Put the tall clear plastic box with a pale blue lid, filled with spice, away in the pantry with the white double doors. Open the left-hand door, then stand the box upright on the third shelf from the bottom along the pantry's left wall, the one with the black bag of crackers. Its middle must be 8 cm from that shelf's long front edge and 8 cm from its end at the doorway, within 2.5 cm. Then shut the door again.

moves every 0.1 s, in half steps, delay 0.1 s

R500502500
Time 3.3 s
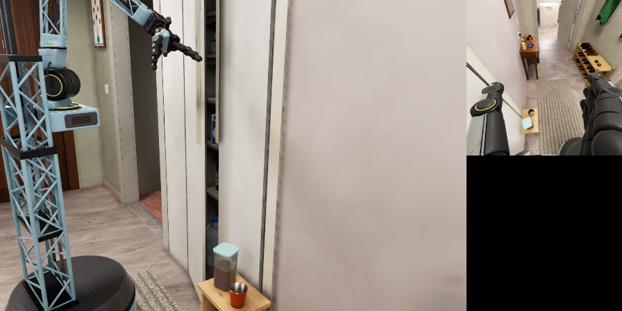C516 R442504609543549424412504453152t500408676i530590678m500590678r470590678e317410641

R501502498505506491500t500503500i500497500m500497500r500497500
R501502498513516477500t500507500i500493500m500493500r500493500
R500502500522526459500t500510500i500490500m500490500r500490500
R498502499531536444500t500506500i500499500m500499500r500499500
R498502499536542435500t500510503i500496501m500496501r500496501
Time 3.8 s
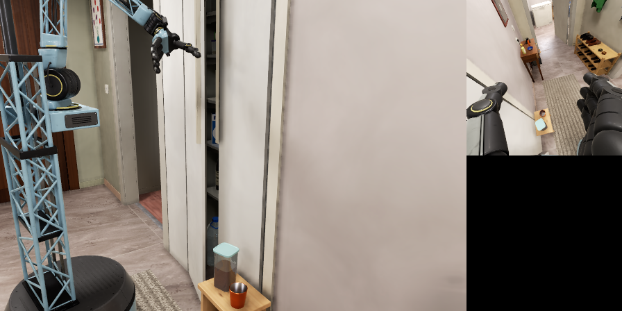C516 R442504608543549424410533471142t500417676i530582679m500582679r470582679e317410641

R500502500536544433500t500498499i500499499m500499499r500499499
R500502500536544433500t500501499i500496499m500496499r500496499
R500502500536544433500t500500498i500497499m500497499r500497499
R501502498536544433500t500502499i500498500m500498500r500498500
R500502500536544433500t500511503i500493502m500493502r500493502
